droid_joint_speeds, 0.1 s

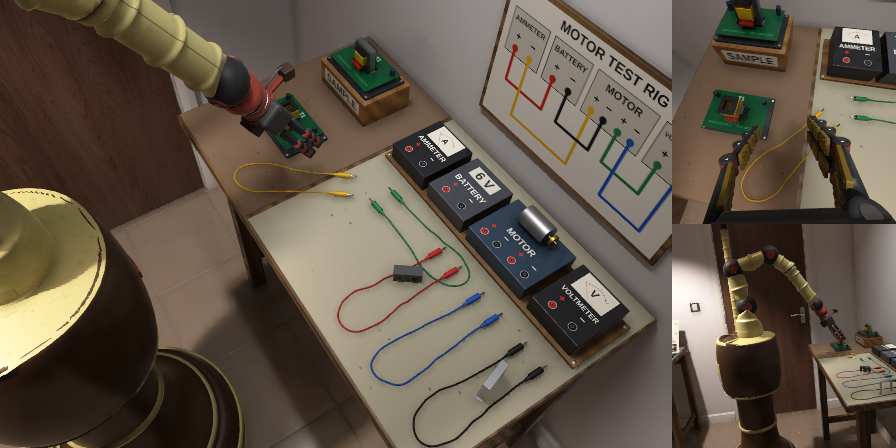R joints 4 -13 77 82 -118 -5 -67, 609 -19 954, 52 4 -86, 5 -100 -1, 74. Torso joints 308. Camera 119 -702 1851, 37 43 -83, 75 -66 -1

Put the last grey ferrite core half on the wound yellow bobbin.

[0.64, 0.38, -0.55, 0.13, -0.69, -0.58, -0.24, 0.44, -0.018]
